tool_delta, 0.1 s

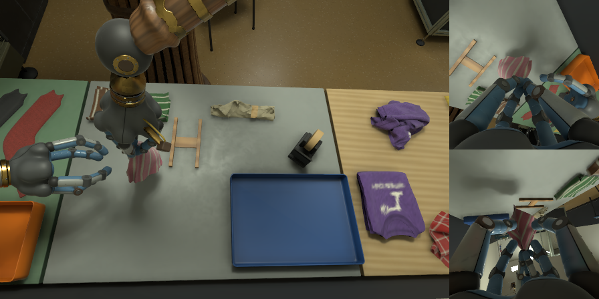R -290 627 202, 77 56 32, 22 -69 69, 50, tips 0 -35 179, 35 0 179, 0 35 178, -35 0 179. L -191 561 222, -21 96 -20, 1 -21 -98, 0, tips 0 7 182, 11 0 180, -1 -13 180, -9 -2 182. Base. Camera 800, 6 93 37, 100 -7 0

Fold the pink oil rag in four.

R496493494501499492501t500500500i500500500m500500500r500500500 L499499500503497513499t500468480i462500471m501537473r541502469 B500500500
